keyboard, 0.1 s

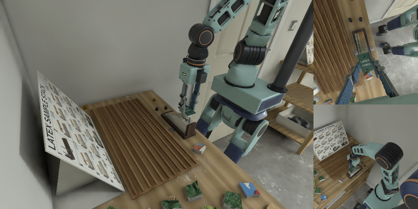R 156 399 611, 1 100 0, 86 0 51, 41. Base. Camera 533, 4 55 84, 100 -7 0

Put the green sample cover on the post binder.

> f5 s1 x9
